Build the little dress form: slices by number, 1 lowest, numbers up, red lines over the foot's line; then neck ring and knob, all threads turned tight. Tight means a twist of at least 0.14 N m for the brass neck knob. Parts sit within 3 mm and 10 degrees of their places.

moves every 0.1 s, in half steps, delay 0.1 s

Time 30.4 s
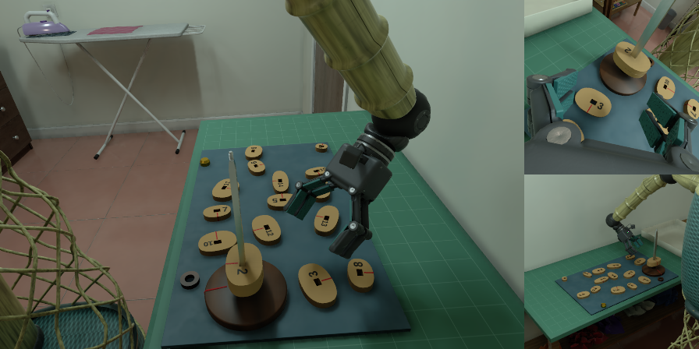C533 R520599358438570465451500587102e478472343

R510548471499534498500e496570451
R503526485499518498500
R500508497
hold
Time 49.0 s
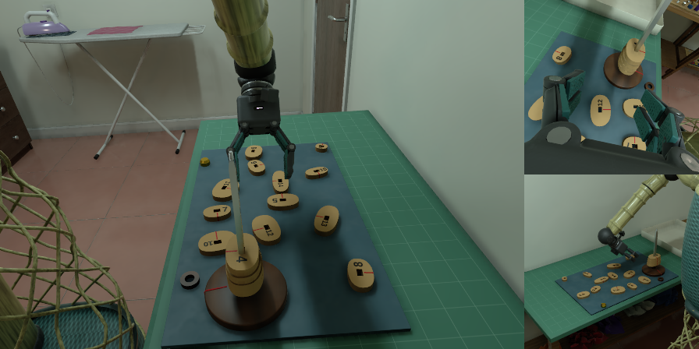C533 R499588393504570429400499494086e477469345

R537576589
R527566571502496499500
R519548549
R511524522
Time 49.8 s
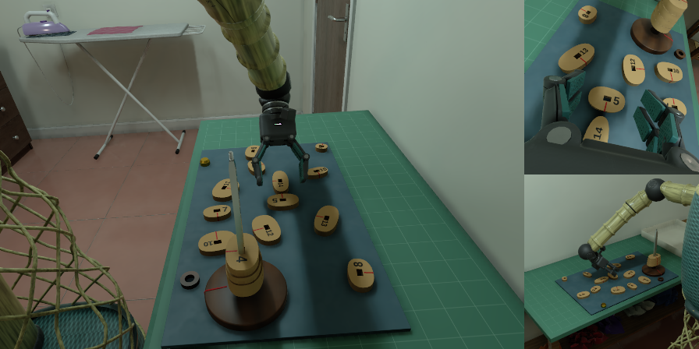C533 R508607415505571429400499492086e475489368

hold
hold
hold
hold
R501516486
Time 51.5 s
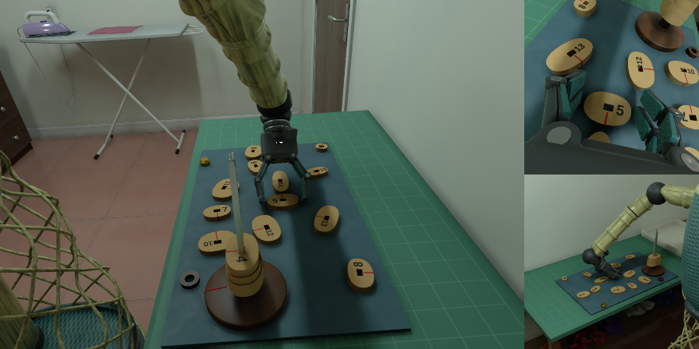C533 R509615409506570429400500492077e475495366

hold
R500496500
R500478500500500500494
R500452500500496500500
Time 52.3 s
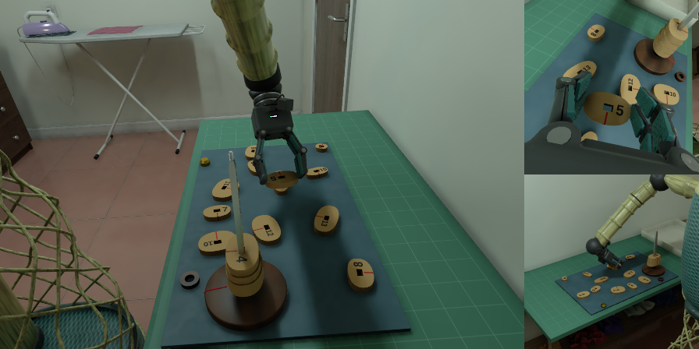C533 R508595407519571432403501474071e477478360

R490392459498452501500
R489396455498450501500
R486400452498450501500
R487402446498448501500
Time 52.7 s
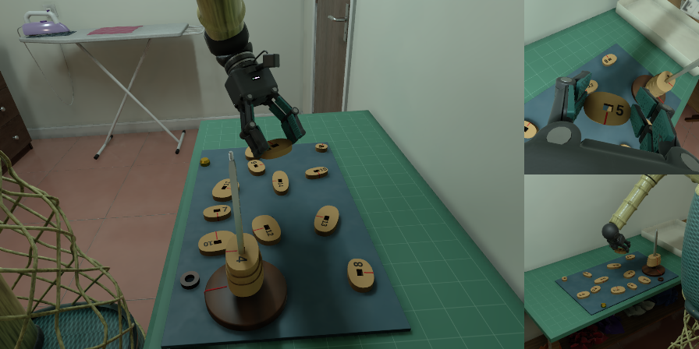C533 R505572398543571444420500440071e475451346

R487410441500448500500e462400400
R485414437500448500500e453408386
R483422432500450500500e444416378
R482428427500452500500e433426368
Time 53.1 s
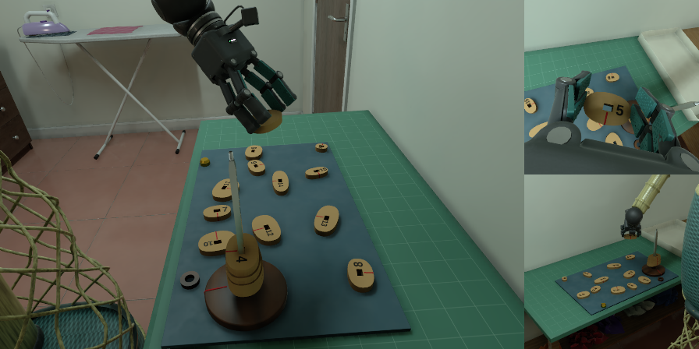C533 R502552385562571465451500413071e466428324

R480438418500454500500e424440358
R476450411500454500500e413456347
R475470407500458500500e409478345
R474486405500462500500e405498353
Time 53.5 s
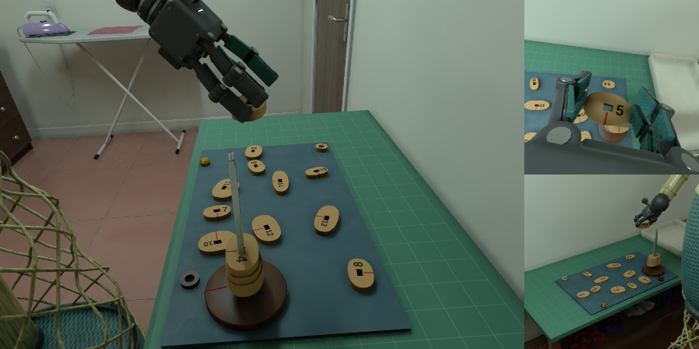C533 R497539366570570490485500401071e449414292

R476500421500472500500e421512379
R481508443498482501500e442518413
R491508471498490501500e470512457
hold
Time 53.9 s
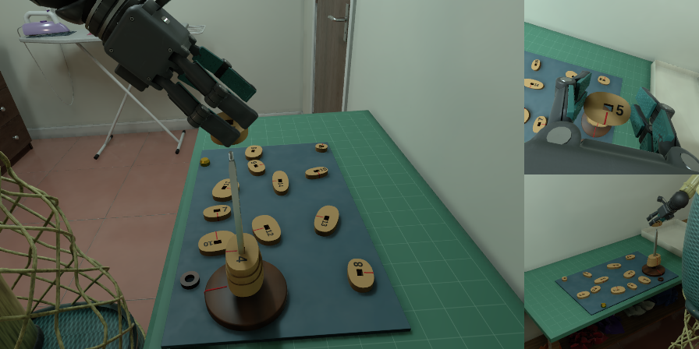C533 R492540350571571504505500400071e431416265

hold
hold
R498516501499502498500
R498536501
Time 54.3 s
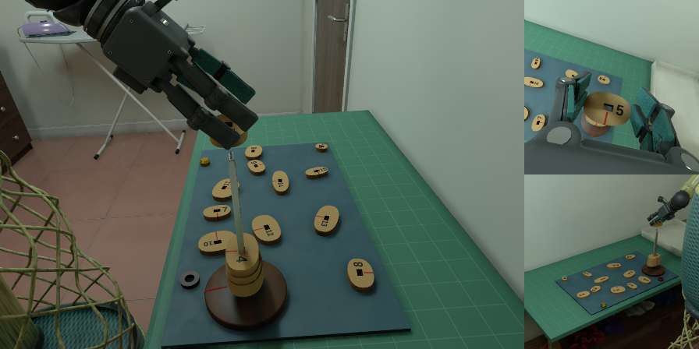C533 R492540350571571504505500400071e430416264

R500552503
R501564502e537556504
R498576501e542568504
R497584500e544574510
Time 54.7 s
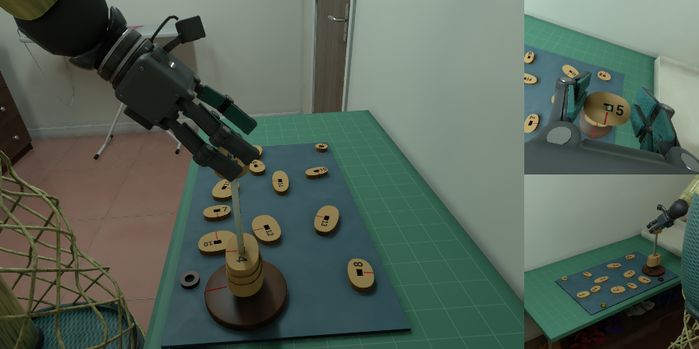C533 R492553350571570503505499400071e437425265

R498594501e546582512
R501602502e545590514
R498606501e544588516
R498602501e538588518
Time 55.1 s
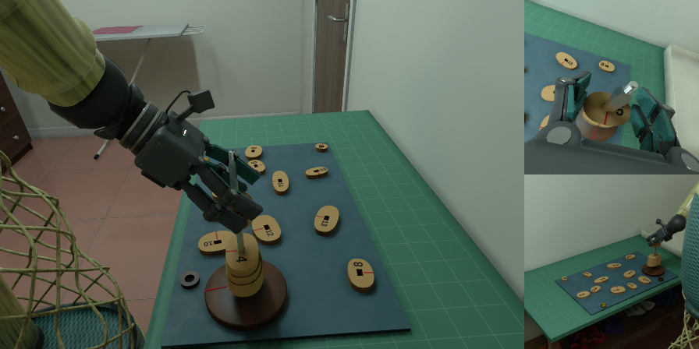C533 R492575350571570503505499400071e448442268

R498576501
R498546501
R498520501
hold
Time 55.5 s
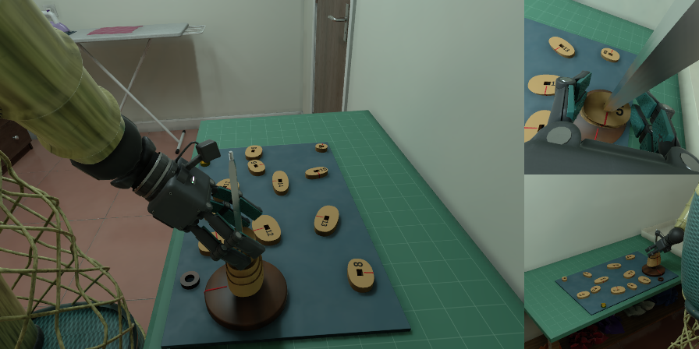C533 R492590350571570503505499400071e454457271

hold
R498500501500500500513
hold
hold
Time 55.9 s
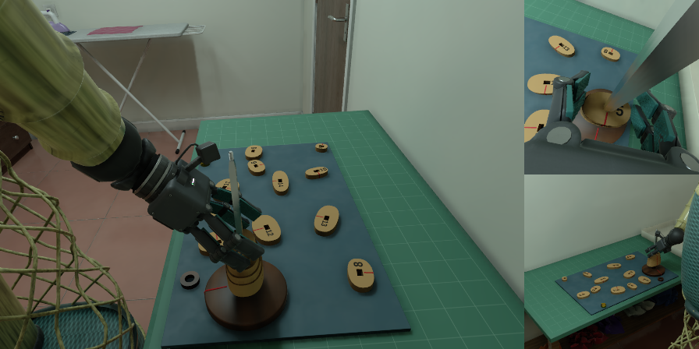C533 R492590350571570503505499400081e454457271

R500498500
R497496500
R484484500
R469470500
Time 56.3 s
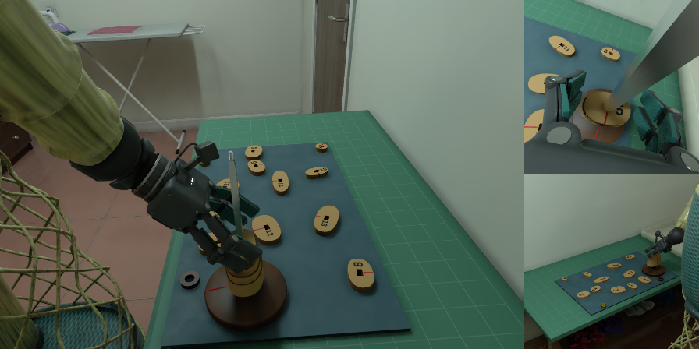C533 R491589350571570503505499400084e454457271

R444458507e487482487
R425456523499498498500e496490498
R424480555499486498500e519508523
R433510586500470500500
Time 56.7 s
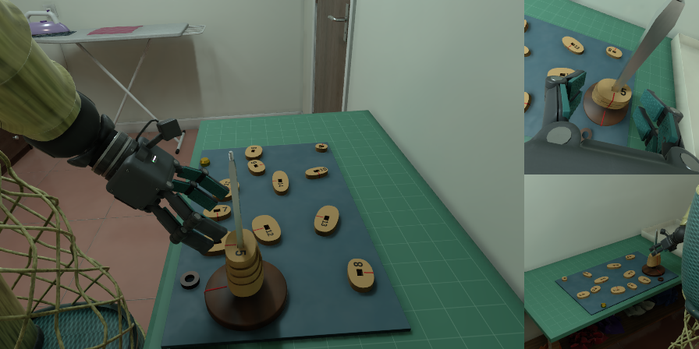C533 R478581354571570505507499400084e452453269

R454530605500456500500
R476536613500446500500e544518570
R495536613501438502500e532510561
R509532609501434502500
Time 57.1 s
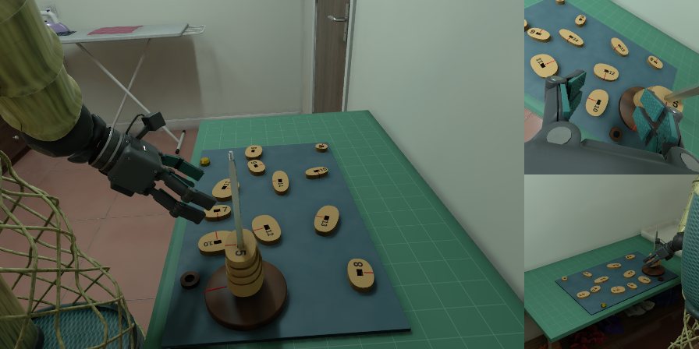C533 R470587377566570528541499409084e462458283

R521530604501434502500
R530528602501434502500
R536526600501432502500e515506537
R538524596501432502500e512524524
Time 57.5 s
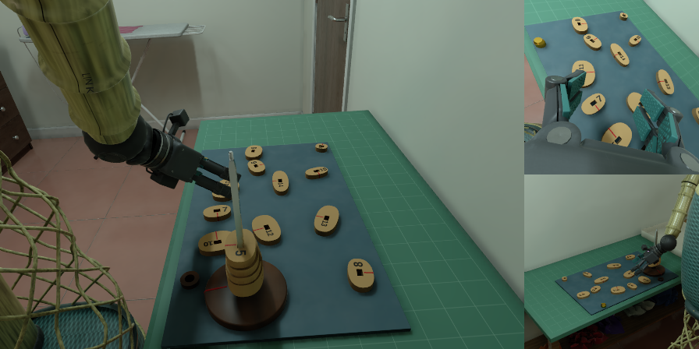C533 R475594400544570556579499439084e467457297

R539522592500434500500e511544517
R542522592500436500500e510566502
R542524592500438500500
R544524591500440500500
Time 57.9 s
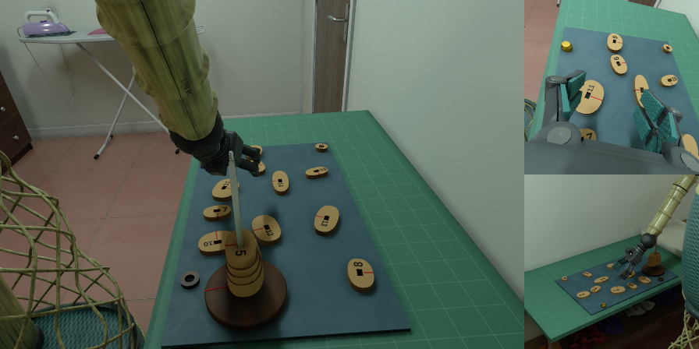C533 R483599421511571570599500484084e470466301

R544526591500444500500
R541526591502450499500
R531522578503462500500
R519518557500474500500
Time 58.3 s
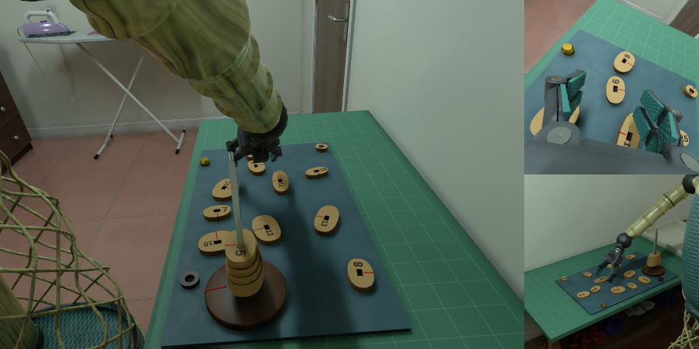C533 R492604441482571569597500525084e472490307

R509508529502488499500
R504502507502498499500
hold
R500500500
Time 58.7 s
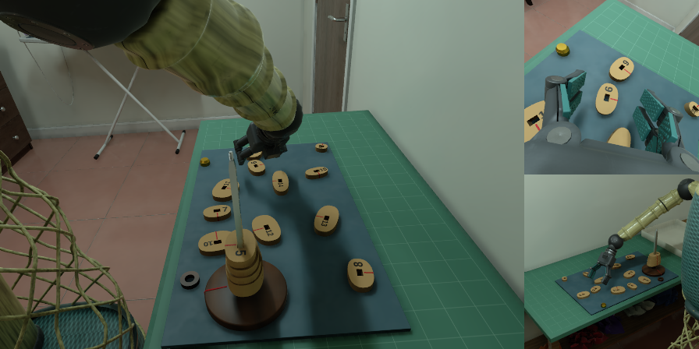C533 R494606446477570567594500533084e473498314

hold
hold
hold
R500500503
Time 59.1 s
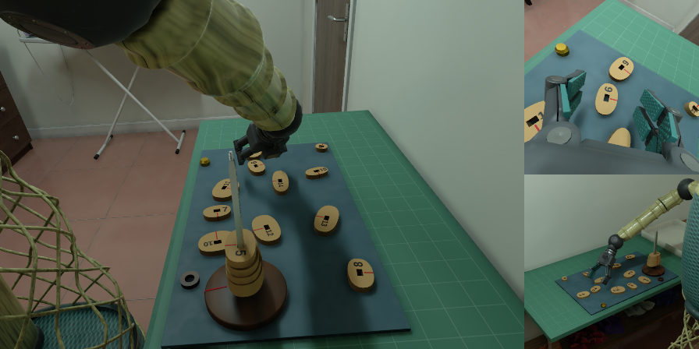C533 R494606446477570567595500533084e473498314

R500500503
hold
hold
R493516514
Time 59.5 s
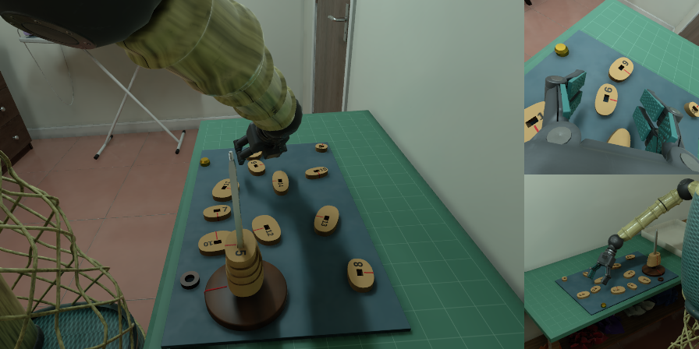C533 R494606446477570567595500533084e473498314

R488532526
R489536525
R496528517
R495518509
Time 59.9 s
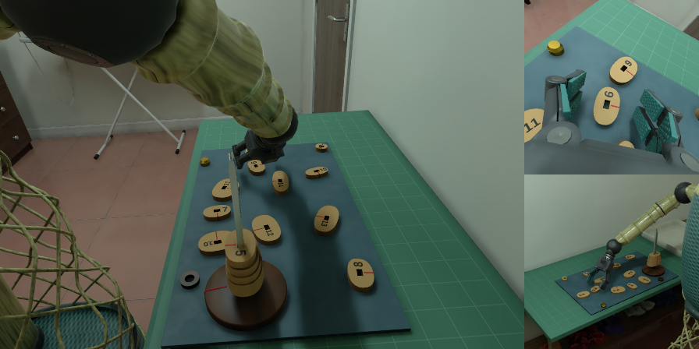C533 R492612451477570567594500533084e473502319

R497512503
hold
hold
hold
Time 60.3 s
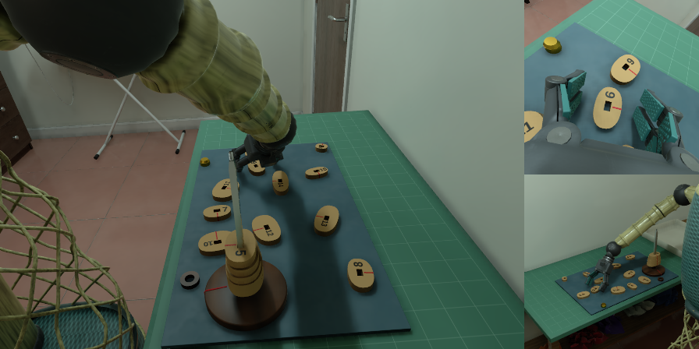C533 R492615452477570567595500533084e473504320

R498500501
R498500501500498500460
R500500500498498501460
R500500500498500501460
hold
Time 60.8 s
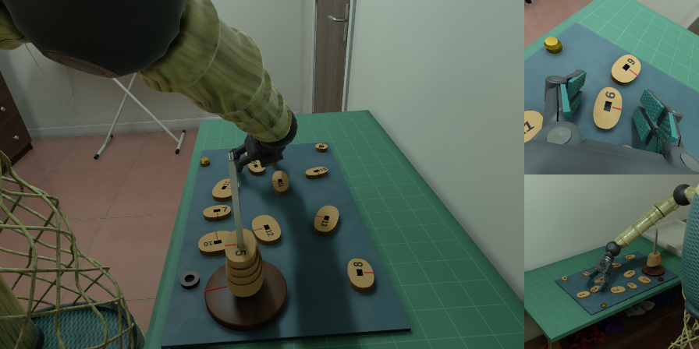C533 R492615452476571567594500533084e473504321

hold
R500498500502500499463
hold
R498500501500500500500
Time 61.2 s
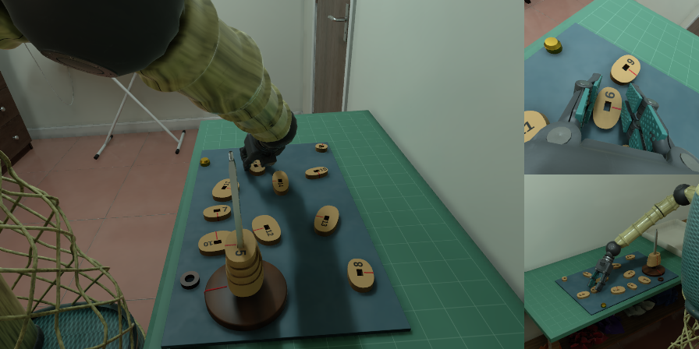C533 R492615452477570567594500533041e473504320

R498496501
R500478500500502500494e502484493
R502456499500506500500e504462486
R502436490500522500500e507428476
